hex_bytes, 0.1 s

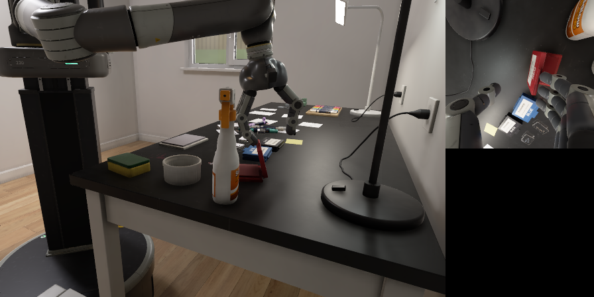R 122 154 681, 20 98 -1, -98 20 -3, 76, tips 0 -51 176, 30 48 178, 0 48 178, -30 48 178. Camera 262, 1 29 96, 100 -2 0

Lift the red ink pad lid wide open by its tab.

8087958058487FE802807800800800800800800800800800800800800
